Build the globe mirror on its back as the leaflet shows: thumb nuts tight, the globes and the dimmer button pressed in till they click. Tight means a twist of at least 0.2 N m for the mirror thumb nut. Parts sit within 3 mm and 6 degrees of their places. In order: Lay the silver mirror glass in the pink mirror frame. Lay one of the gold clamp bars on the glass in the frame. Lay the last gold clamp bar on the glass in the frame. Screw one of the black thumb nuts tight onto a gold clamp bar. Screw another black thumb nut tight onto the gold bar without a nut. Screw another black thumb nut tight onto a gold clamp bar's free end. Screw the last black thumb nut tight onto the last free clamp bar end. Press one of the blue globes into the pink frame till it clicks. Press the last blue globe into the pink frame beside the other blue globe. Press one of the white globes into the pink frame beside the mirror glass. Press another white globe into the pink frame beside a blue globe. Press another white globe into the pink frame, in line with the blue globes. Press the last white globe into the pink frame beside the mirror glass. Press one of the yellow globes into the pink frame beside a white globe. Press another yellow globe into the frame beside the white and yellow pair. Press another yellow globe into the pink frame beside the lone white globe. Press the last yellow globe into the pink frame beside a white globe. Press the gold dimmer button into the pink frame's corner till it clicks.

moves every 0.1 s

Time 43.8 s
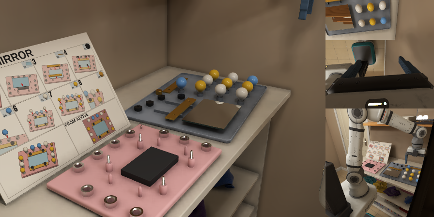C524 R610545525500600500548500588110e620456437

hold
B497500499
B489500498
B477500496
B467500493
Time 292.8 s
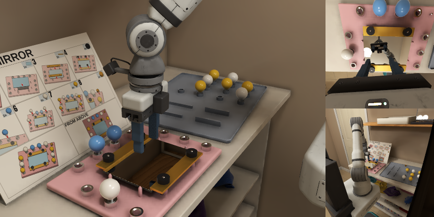C524 R491594412499600503544498590054e560473415

R534500548
R533500548500501499500
R534500548
R534500548
R534499548500500500500
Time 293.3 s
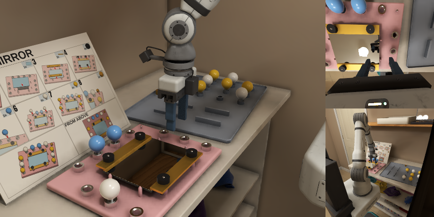C524 R508594436500600502545498589054e570467427

R533499549
R533500549500501500500
R534500548
R534500548
R533500548
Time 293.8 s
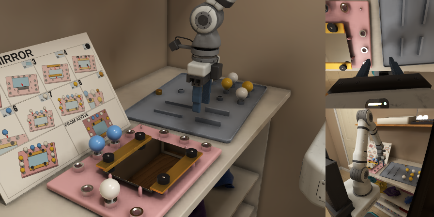C524 R526594461499600501546500589054e580463437

R533500549500501499500
R533499549
R533500549
R533500548
R533500549
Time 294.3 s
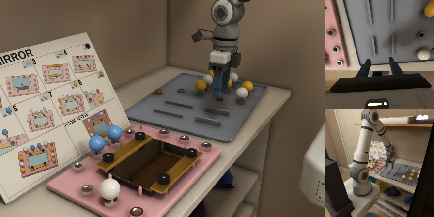C524 R542594486499600500547500589054e587462448

R533500549500501499500
R533500549
R533500549
R533500549
R530503545
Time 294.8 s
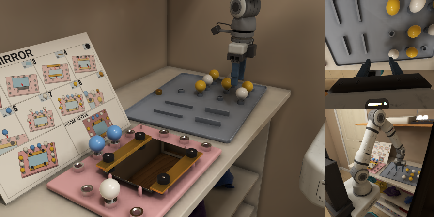C524 R559594511500600499547501588054e593464459

R524508537
R516513525
R508516514
R503514505
hold
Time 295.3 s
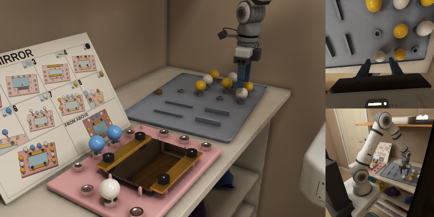C524 R565600520500600500547500588054e594469469

hold
hold
hold
R499506500500501500500
R499513500
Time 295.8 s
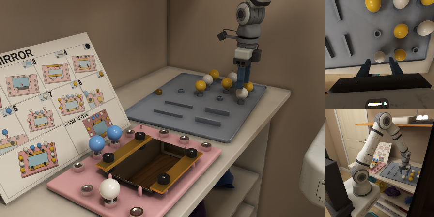C524 R565602520500600500548500588054e593469469

R499520500
R500522500
R501519500
R501514500
R500507500
